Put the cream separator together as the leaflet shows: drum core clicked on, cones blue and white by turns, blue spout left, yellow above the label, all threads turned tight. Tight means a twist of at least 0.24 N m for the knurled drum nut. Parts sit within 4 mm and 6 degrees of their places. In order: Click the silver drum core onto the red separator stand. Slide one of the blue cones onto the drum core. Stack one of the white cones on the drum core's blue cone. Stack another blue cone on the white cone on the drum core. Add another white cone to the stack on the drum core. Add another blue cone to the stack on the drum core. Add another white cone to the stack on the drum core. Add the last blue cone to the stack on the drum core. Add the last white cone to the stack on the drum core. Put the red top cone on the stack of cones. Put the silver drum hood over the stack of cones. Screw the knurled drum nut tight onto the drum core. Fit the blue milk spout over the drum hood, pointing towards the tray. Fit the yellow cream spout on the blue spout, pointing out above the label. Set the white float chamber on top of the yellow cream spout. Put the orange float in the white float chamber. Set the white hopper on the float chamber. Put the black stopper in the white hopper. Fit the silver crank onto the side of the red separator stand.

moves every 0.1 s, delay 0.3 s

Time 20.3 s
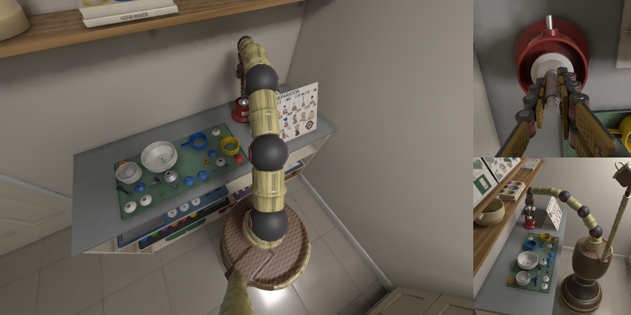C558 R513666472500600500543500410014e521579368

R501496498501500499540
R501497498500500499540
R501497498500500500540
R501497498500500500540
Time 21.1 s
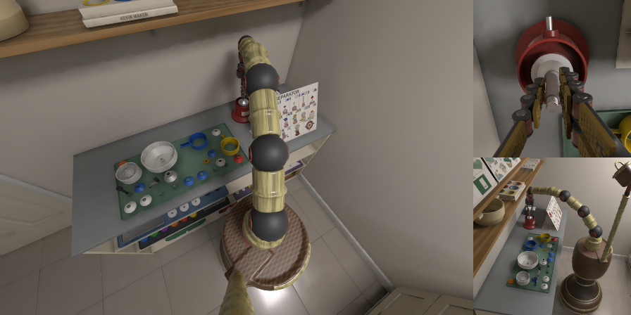C558 R514665472500600500543501410023e521578368

hold
hold
hold
hold
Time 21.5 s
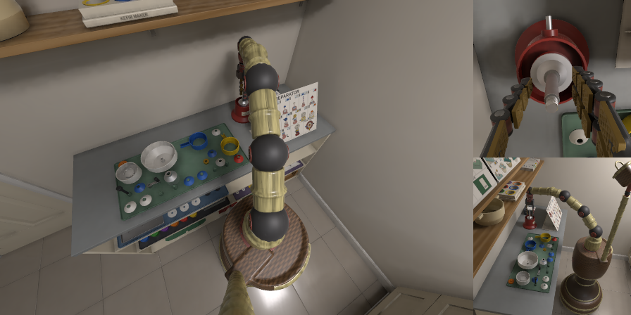C558 R514665472500600500543500410057e521578368

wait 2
R500490498
R500481498
R500475498500499500500
R499477497500498500500
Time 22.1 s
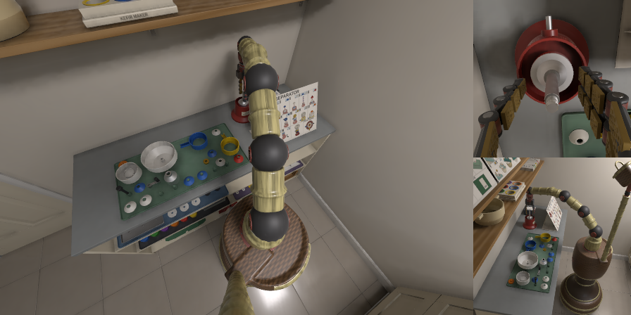C558 R513665472500600500543500410070e521578368

R495483491500494500500
R490490482500490500500
R482495468500486500500
R476497457500483500500
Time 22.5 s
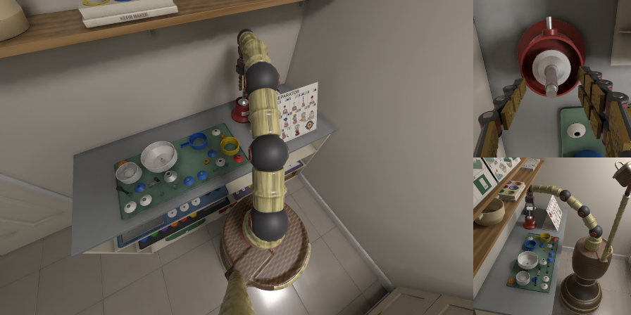C558 R513657472500600500545500411070e521577367

R473500450500483500500
R472503450500485500500
R472505451499486500500
R472507452499486500500
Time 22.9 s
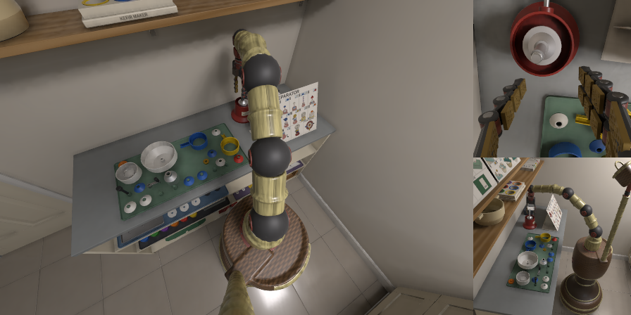C558 R507656460500600500561500421070e518566357

R473509452499486500500
R473510451499486500500
R473511451499487500500
R472513452499487501500
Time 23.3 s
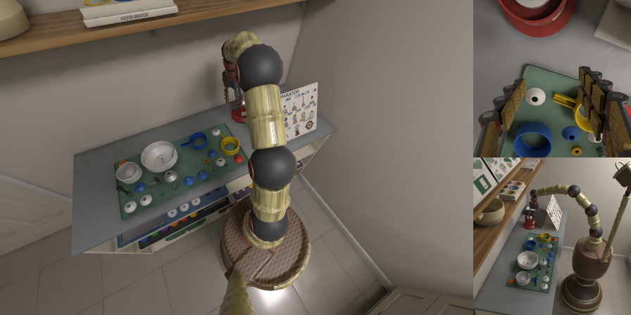C558 R495658441500600501576500435070e514555343

R473515453500487501500
R474517454500487500500
R474519454499486500500
R474522456499486501500
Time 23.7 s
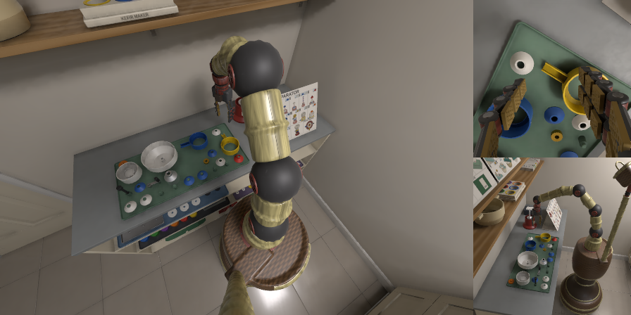C558 R483664422500600500588500452070e511549331

R476527458499486501500
R479532461499486501500
R482537468499487501500
R487540476500488501500
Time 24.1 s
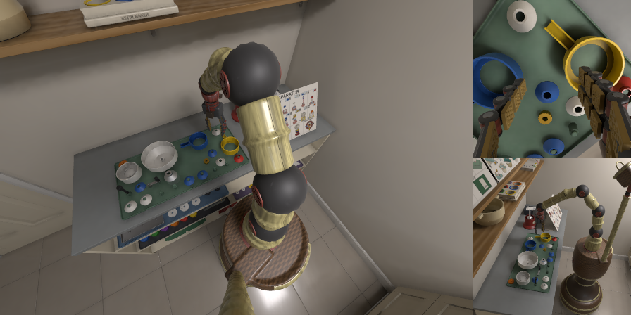C558 R472673403500600501595500470070e508546322

R493534486500491501500
R498524494
R501511498
R502503499500500500500
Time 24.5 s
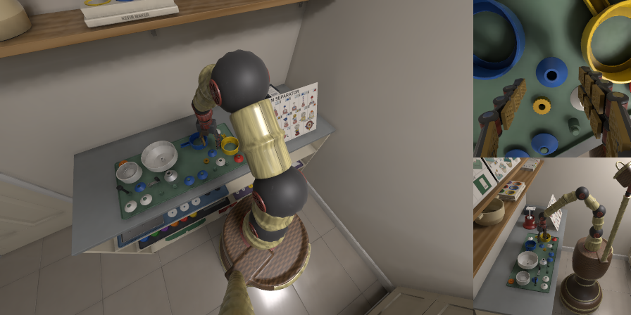C558 R464688390500600500599500489070e503549322

R501498500
hold
hold
hold
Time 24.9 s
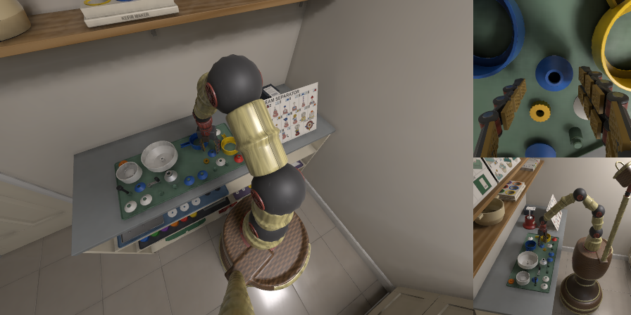C558 R463695388500600500600500493070e501552324

R501499500
R502500501
hold
hold
hold
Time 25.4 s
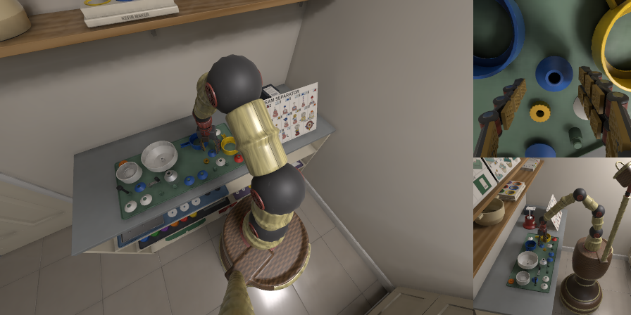C558 R463695389500600500600500493070e501552324

R501502499
R501507499
R502513499
R502514500
R502512499
